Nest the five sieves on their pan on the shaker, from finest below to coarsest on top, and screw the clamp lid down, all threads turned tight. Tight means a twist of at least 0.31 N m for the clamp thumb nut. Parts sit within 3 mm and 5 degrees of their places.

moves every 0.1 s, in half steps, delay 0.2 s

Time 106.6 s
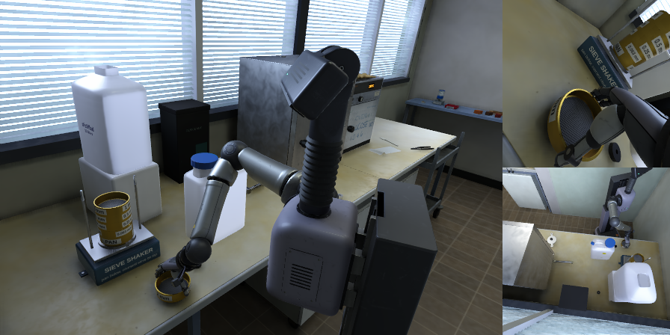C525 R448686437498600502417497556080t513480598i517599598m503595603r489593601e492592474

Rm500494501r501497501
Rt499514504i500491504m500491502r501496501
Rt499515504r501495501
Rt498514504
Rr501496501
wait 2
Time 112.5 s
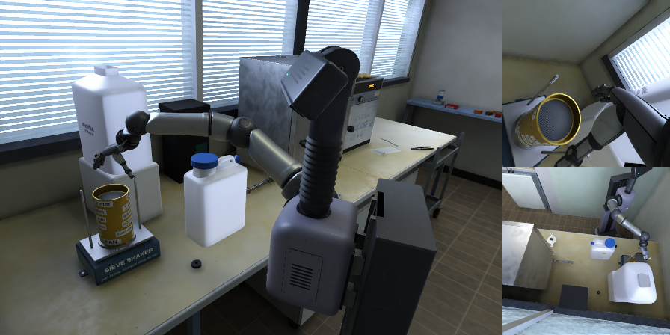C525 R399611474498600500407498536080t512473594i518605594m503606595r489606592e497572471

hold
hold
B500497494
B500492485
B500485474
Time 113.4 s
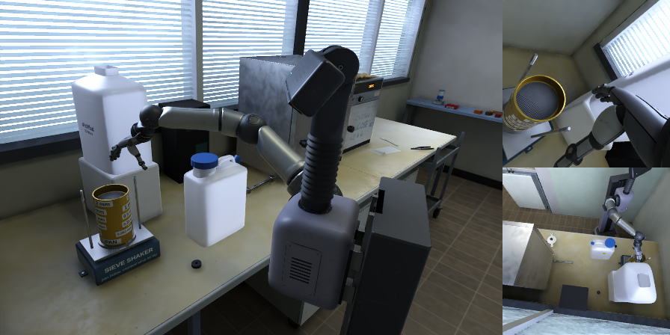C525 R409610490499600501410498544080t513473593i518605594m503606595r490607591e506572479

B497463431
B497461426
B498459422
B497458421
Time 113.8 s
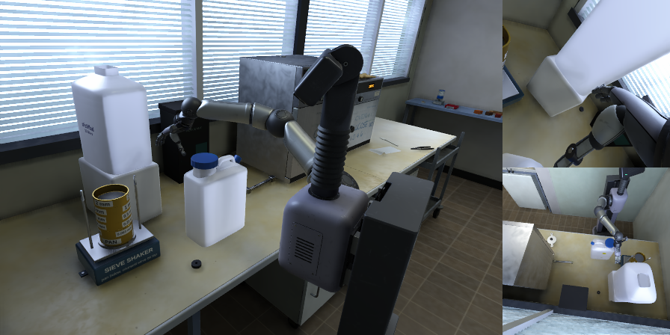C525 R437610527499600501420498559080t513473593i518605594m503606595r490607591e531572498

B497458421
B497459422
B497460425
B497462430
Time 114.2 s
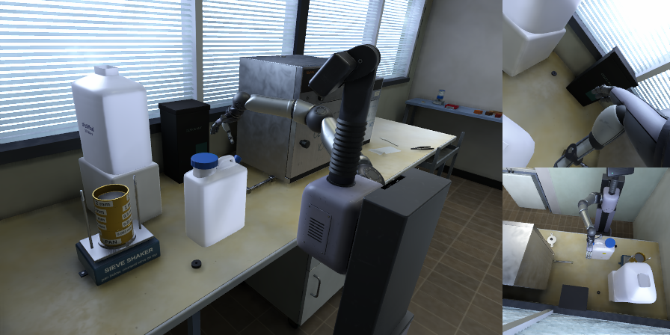C525 R482610564499600501436499577080t513473593i518605594m503606595r490607591e566572514

B498466436
B499470442
B499474451
B499479461
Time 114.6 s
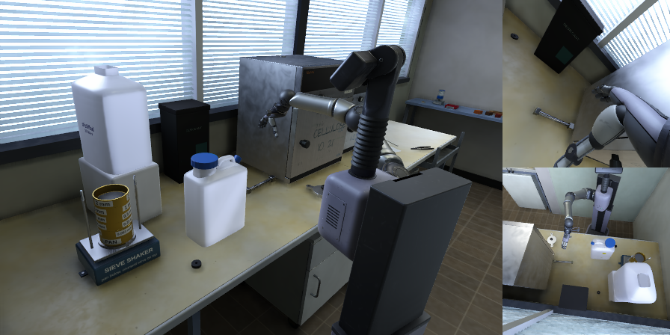C525 R529610589499600501453498588080t513473593i518605594m503606595r490607591e600572522

B500485471
B500491482
B500496493
hold
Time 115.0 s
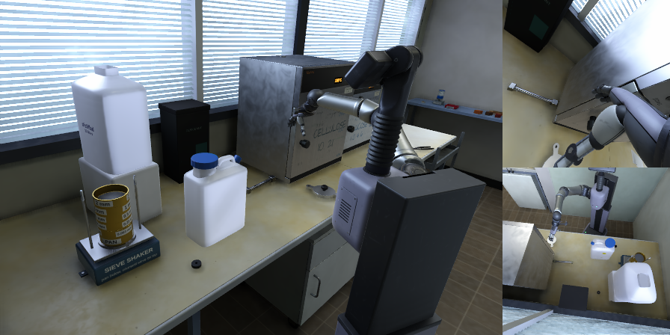C525 R559610598499600501465498594080t513473593i518605594m503606595r490607591e621572522

hold
hold
hold
hold
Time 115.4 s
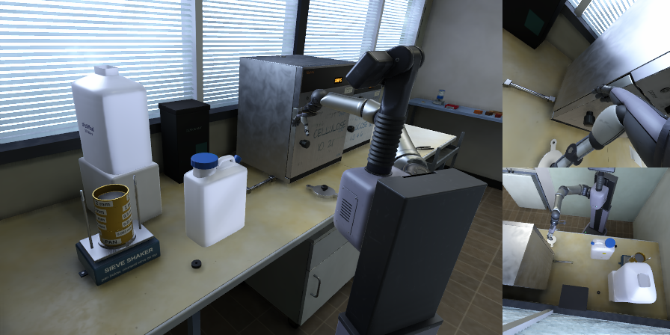C525 R561610598499600501466498594080t513473593i518605594m503606595r490607591e623572522

hold
hold
R510514498500504500500t500505504i500493505m500491506r500492506
R521532500500510500500t500511507i500489508m500488508r500488508
R540560503500516500500t500510507i500489508m500488508r500488508
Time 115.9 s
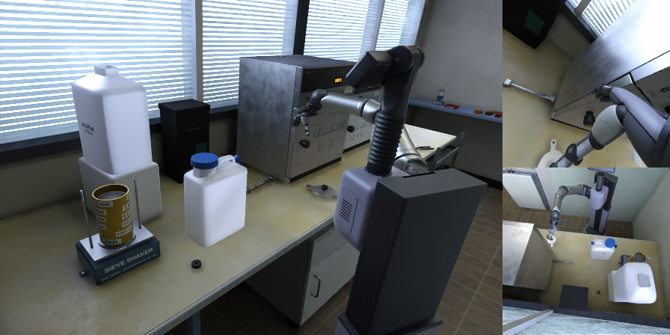C525 R561610598499600501466498594080t513473593i518605594m503606595r490607591e623572522

R553580506500522500500t500507505i500488507m500488506r500488506
R563594510500524500500t500504502i500486504m500488503r500488503
R567602511498526499500t500504502i500486503m500488502r500489502e536528507
R569604509498528499500t500510503i500490501m500488500r500488501e532532509
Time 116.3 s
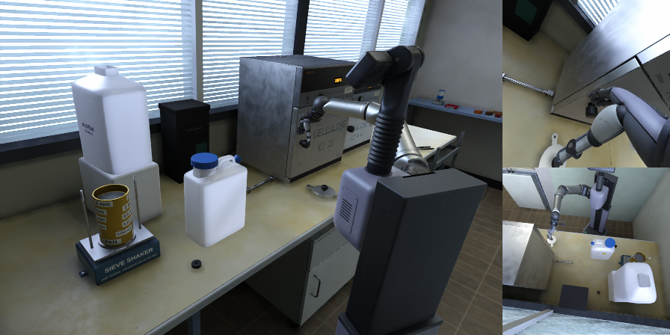C525 R567619599499600501474498597080t513483600i518593602m503592604r490593600e627573523

R569606509498528499500t500511503i500488500m500488500r500487500
R567606511500528500500t500510502i500495500m500490500r500489500
R566604512500526500500t500507501i500496500m500495500r500496500
R566606512500526500500t500512500i500497500m500497500r500498500
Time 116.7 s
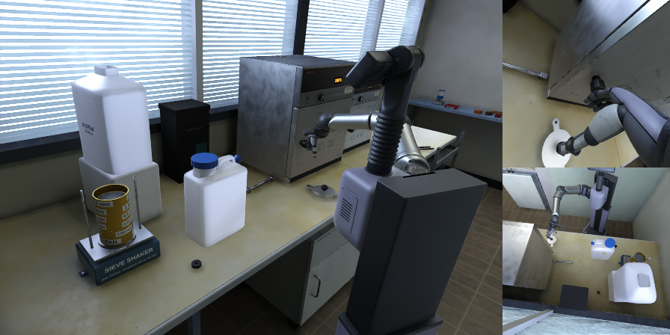C525 R579637601500600501490499600071t513493604i518576605m503577605r490577602e633578524

R566604512500526500500t500505501i500496500m500499500e505544512
R563600510500526500500t500501500i500498500e504550514
R559592508500524500500t500503500e502546510
R546572505500520500500t500502499e498538509
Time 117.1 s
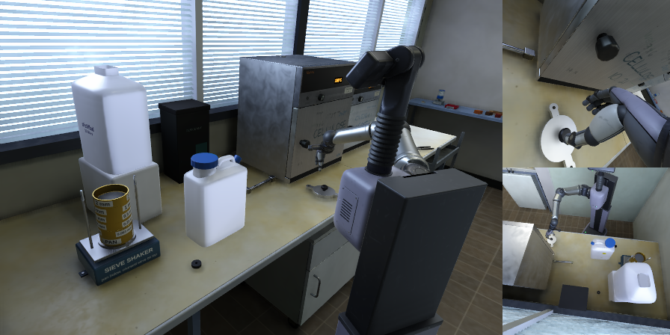C525 R591656604500600500506500600054t513504605i518571605m503571605r490572602e635584526

R531550503500514500500t500503500e496530507
R517526502i500499500m500499500
Rt500508500i500495500m500497500
Rt500502500i500501500m499500500
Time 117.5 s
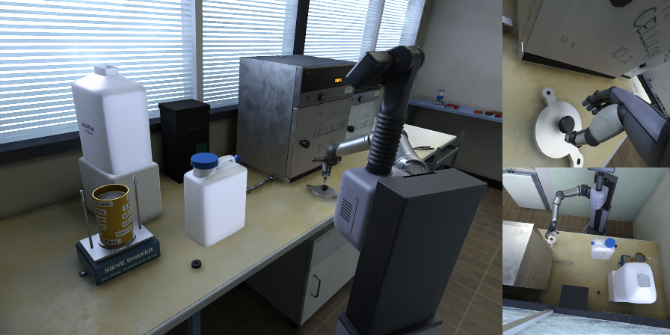C525 R600670606499600500519500598052t513506605i518570605m503571605r490571602e635591527

Ri500502500m500501500
hold
hold
hold
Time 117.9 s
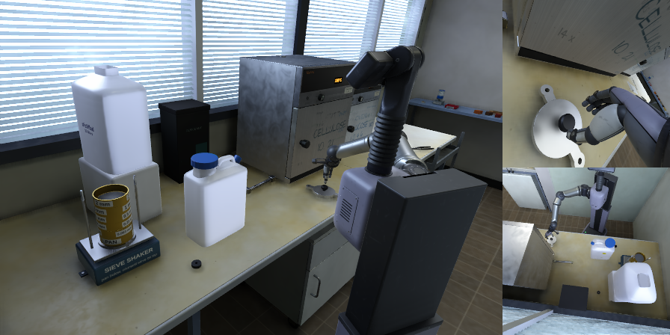C525 R601672606499600500520500598048t513509605i518570605m503570605r490571602e635592528

hold
R497496497
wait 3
R500512497
R501526498500502497500
R501540498
R500544497
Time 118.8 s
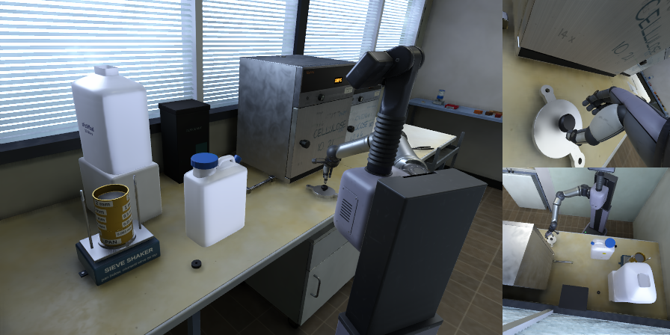C525 R600672606499600500520500598049t513509605i518571605m503571605r490571602e635592528

R500540497
R500532497
R498520499
R498508499
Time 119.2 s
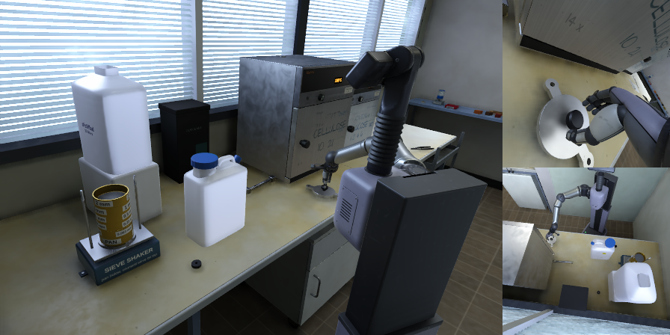C525 R601679606501600500521500598049t512509605i518571605m503571605r490571602e632596528

hold
hold
Rt500503500i500496500m500496500r499496500
R500498497t500504500i500495500m500495500r499495500
Rt500504500i500495500m500495500r500495500
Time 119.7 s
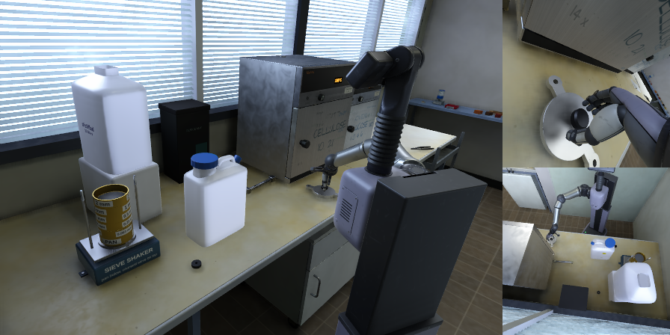C525 R601682606501600500521500598049t512509605i518571605m503571605r490571602e631598529

Rt500504500i500495500m500495500r500495500
Rt500504500i500495500m500495500r500495500
Rt500504500i500495500m500495500r500495500
Rt500505500i500495500m500495500r500495500
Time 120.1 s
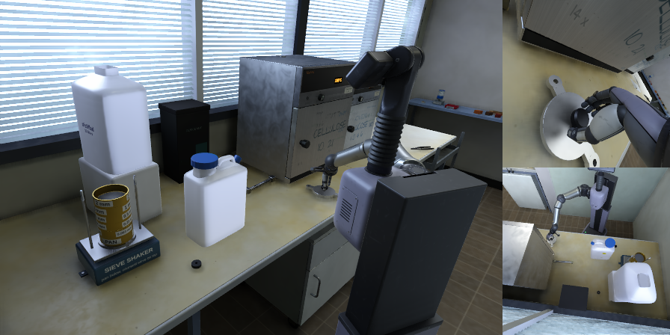C525 R601682606501600500521500598040t513513605i518565605m503565605r489566602e631598529

Rt500505500i500495500m500495500r500495500
Rt500505500i500494500m500499500r500495500
Rt500506499i500497499m500498499r500495500
Rt501517495i500492497m500495498r500496500
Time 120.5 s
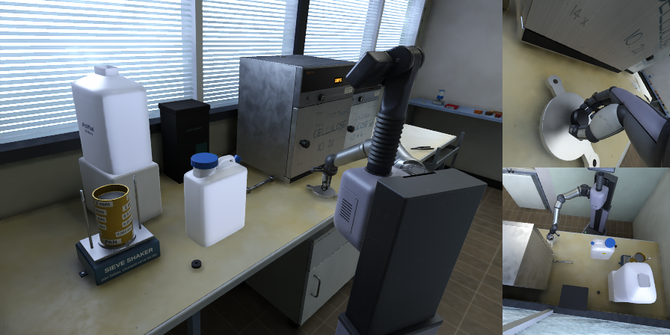C525 R601682606501600500521500598030t513517605i518559606m503559606r489559602e631598529

Rt502525492i499487496m500492497
Rt502520494i499489497m500494498
Ri499488497m500492498r500498500
Ri500487497r500499500
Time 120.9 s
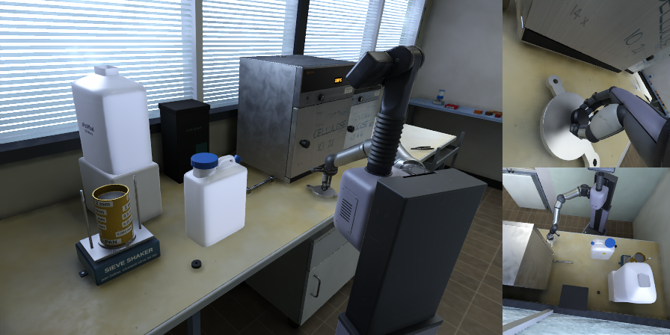C525 R601682606501600500521500598027t513519604i518559605m503559605r489554602e631598529

Rt501520495
hold
Rt501521493i499487496
Rt501522493i499486496
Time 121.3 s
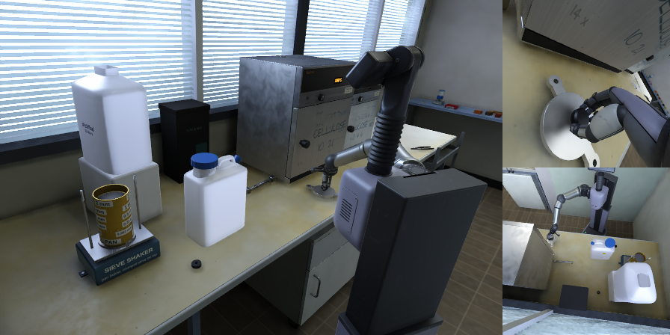C525 R601682606501600500521500598027t513519604i518558605m503559605r489553602e631598529

R498494499t502523493m501492497
R498488499
R498474499
R500458497t502524492i499485496
R497436497502498501500t502527491i499484495m501491497
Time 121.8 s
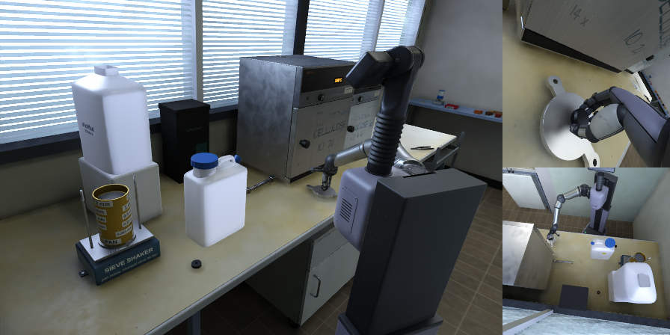C525 R601682606501600500521500598027t513519604i518558605m503559605r489553602e631598529

R491420495502496501500t502528490m501490497e526462491
R476404495502490501500t502527490
R463394491500486500500
R451386489500482500500
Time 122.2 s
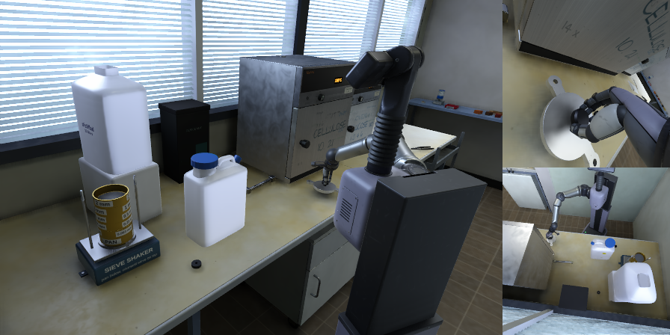C525 R600673606500600500520500598026t513519604i517558605m503559606r489553602e634592528

R447382488500480500500
R444382488500478500500
R444382488500478500500e496462489
R442384487500478500500
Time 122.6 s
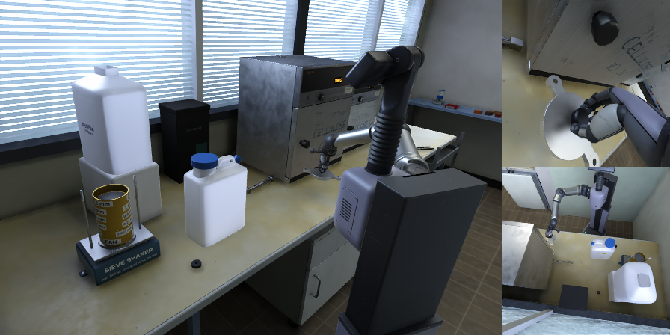C525 R593655605500600500510500599026t512520604i517558605m504559606r489553602e635584526

R444384488500480500500
R442384487500480500500
R444382488500480500500
R442382487500480500500
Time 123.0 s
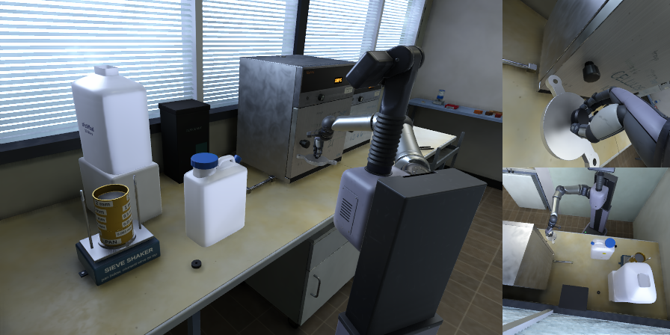C525 R583636603500600500497500600026t512520604i517558605m504559606r489553602e634577524

R444384488500480500500e464480493
R447388488502480501500
R452398488500482500500
R464418490500486500500
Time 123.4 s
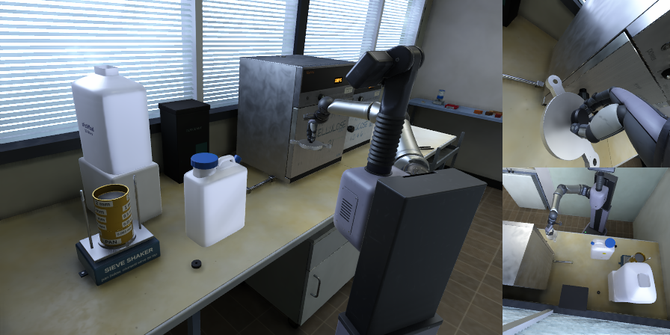C525 R574616602500600500485500599026t512520604i517558605m504559606r489553602e628571522

R474440493500490500500
R485466495
hold
hold
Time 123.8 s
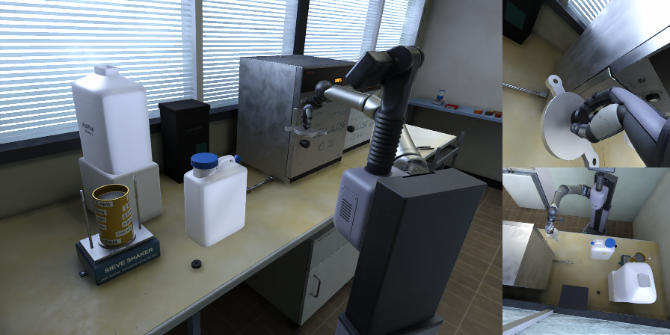C525 R567601600500600500476500597026t512520604i517558605m504559606r489553602e621569521

hold
B500502503
B500506510
B500513521
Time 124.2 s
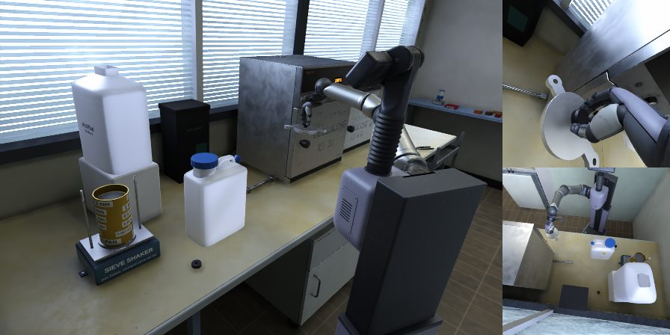C525 R566600600500600500475500597026t512520604i517558605m504559606r489553602e620569521

Rt503526491i500483495m500489496 B499520532
B499526542
B499532552
B498537560
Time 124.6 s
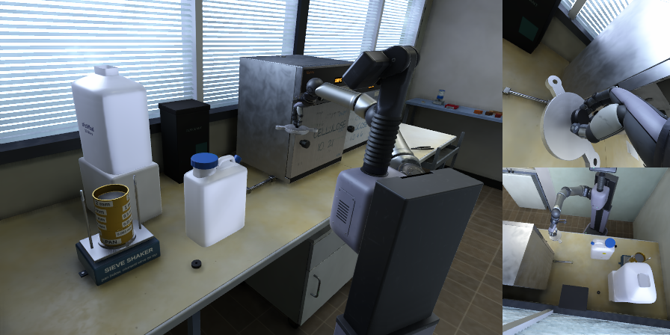C525 R552600597499600500470500595026t512520604i518558605m503559606r489553602e610569521

B497541567
B497544572
B497546576
B497548579
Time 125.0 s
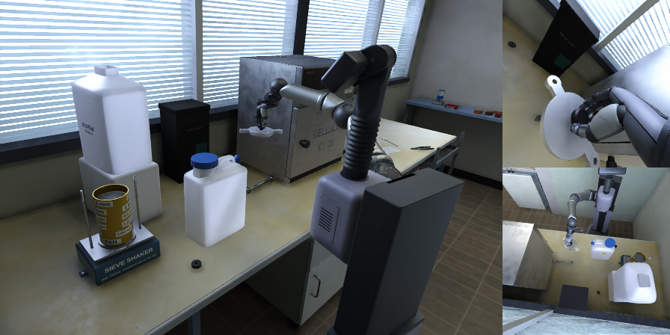C525 R509600581500600499454500589026t512520604i518558606m503559606r489553602e580569516

B497549580
B497548579
B496546577
B496544573
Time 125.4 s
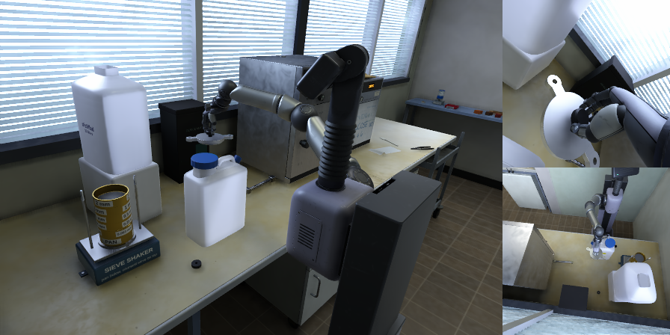C525 R457600548500600499434500575026t512520604i518558606m503559606r489553602e542569502

B497541567
B498536560
B499531552
B499526542
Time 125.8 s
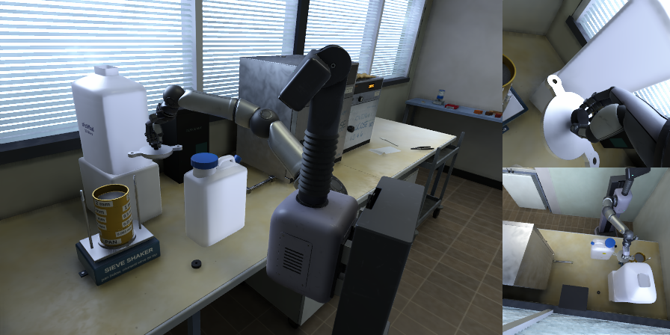C525 R418600507500600500419500559026t512520604i518558606m503559606r489553602e510569481

B500520532
B500513522
B500506511
R504496502
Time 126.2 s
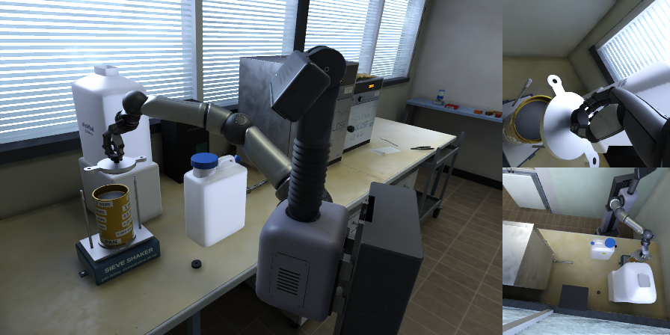C525 R398600479500600500412500548026t513520604i519558606m503559606r489553602e493569465

hold
hold
hold
hold
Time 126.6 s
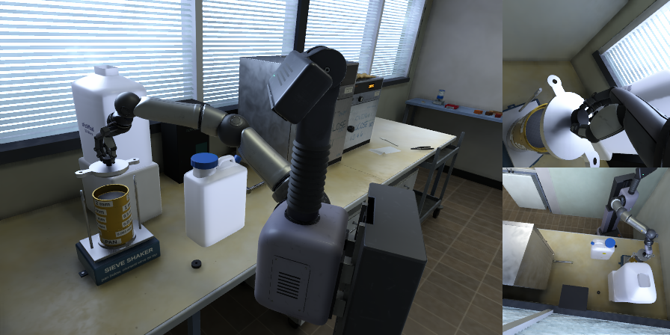C525 R396600475500600500411500546026t513520604i519558606m503559606r489553602e491569462

hold
hold
R502510494t504526491i498482494m501489495
R500524488502500500500
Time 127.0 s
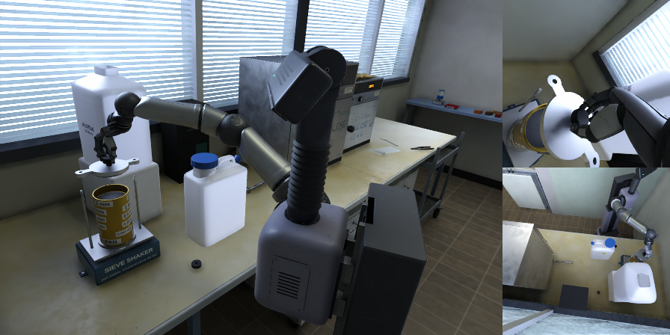C525 R396600475500600500411500546026t513520604i519558606m503559606r489553602e491569462

R500536484504502500500
R500538484
R500534488
R500528492502500502500
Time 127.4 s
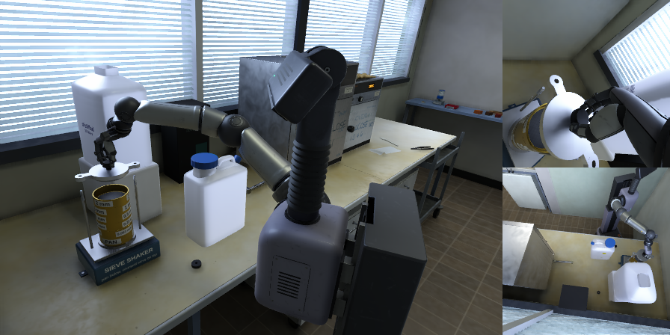C525 R395604474500600500411500546026t514520604i517558605m503558605r489553602e491569463

R502520494
R502516494t500526491i500483494m501490496
R502514496
R502514496
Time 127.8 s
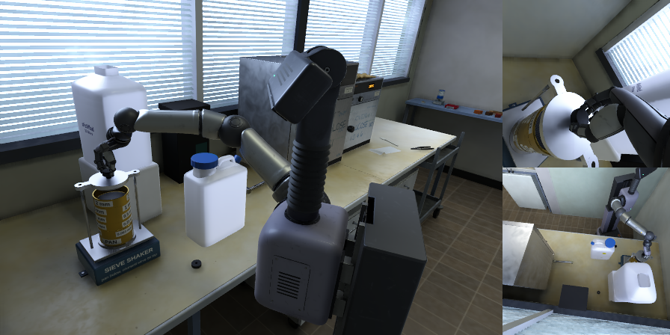C525 R395610473499600502412499547026t515520604i517558605m503558605r489553602e492570464

hold
hold
hold
hold
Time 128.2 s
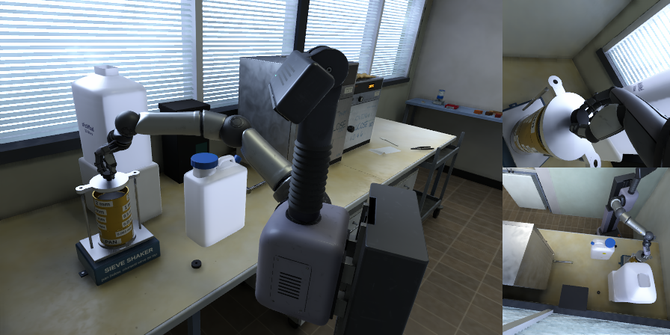C525 R395612472499600502412498547026t514519604i518558605m503558605r489553602e492570464

hold
hold
hold
R502504496
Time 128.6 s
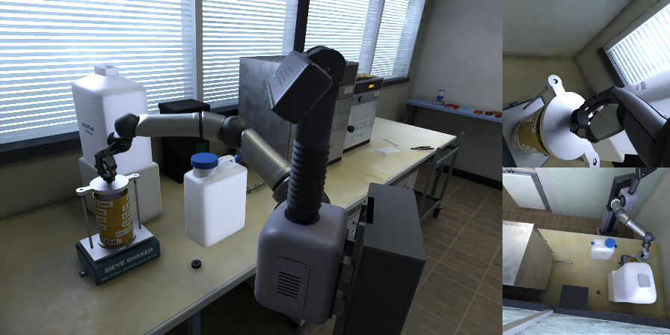C525 R395613472499600502412499547026t513519604i518558605m503559605r489553602e492570465

R502512496
R502518498
R502520498
R502518498
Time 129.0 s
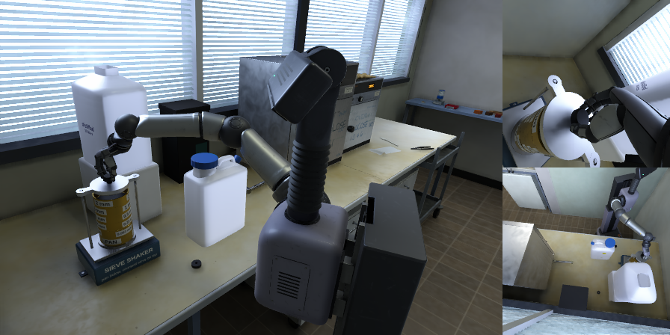C525 R395614472499600502412498547026t513519604i518558605m503559605r489553602e492571465

R502516498
hold
R502502496
R502498496
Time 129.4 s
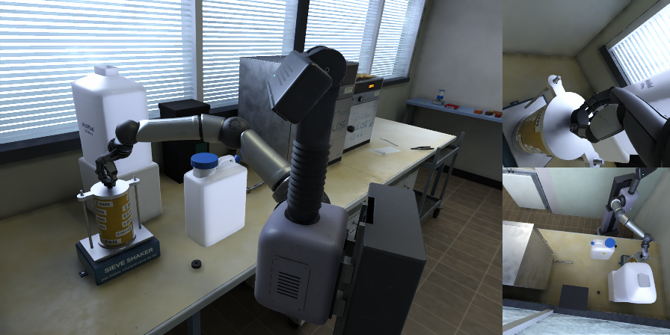C525 R395618472499600502412499547026t513519604i518558605m503559605r489553602e492572465

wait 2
Rt501520494i499487496m500492497
R502494496t500507499i500496499m500497499
R502478496t500499500i500501500m500501500r500501500e500500500
R504460498t500498500i500502500m500502500r500503500e502494498
R518442502t500497500i500503500m500503500r500504500e516484506
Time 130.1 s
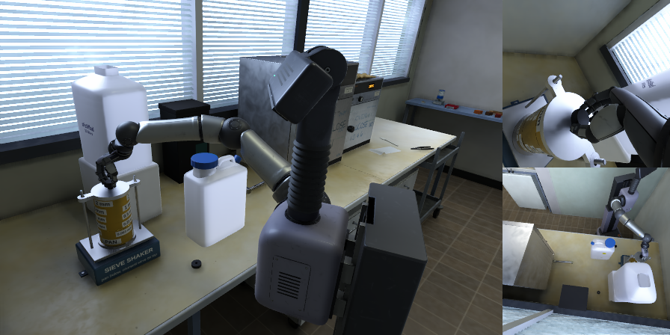C525 R395619472499600502412499547027t512519604i518558605m503559605r489553602e492572465

R538438505498502500500t500494500i500506500m500506500r500509500
R572452513498504500500t500490500i500511500m500511500r500516500
R600474518498504500500i500508500m500508500r500512500
R618504520500508500500t500495500r500508500
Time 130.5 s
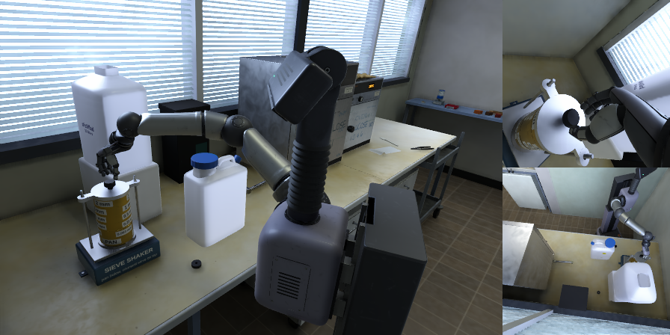C525 R397611473499600501412498547035t512515605i518562605m503563605r489558602e494569466

R622530516500510500500t500499500e609496560
R614556510500512498500e599512554
R604574504498514498500e585524547
R594590498498518498500e569528537
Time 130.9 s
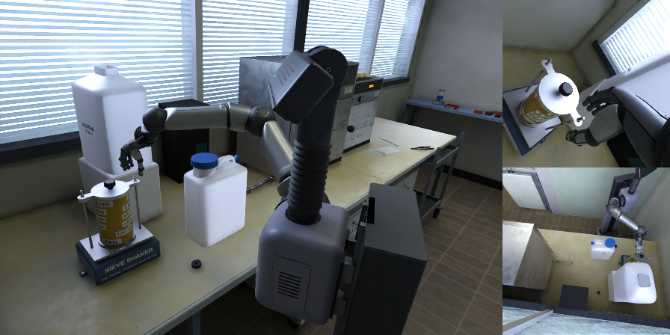C525 R416610477499600501414498551050t512508605i518570605m503570605r489570602e512565476

R586598495498522498500e555532531
R578604489500524498500
R572608487500526498500
R566612483500526500500
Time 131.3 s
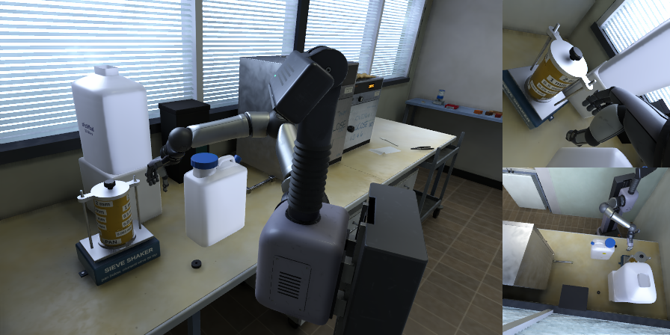C525 R433624477499600500420499559050t512508605i518570605m503571605r489571602e525570483

R562614481500528500500
R558614477500532500500e484534512
R556614475500534498500
R554616471500536500500
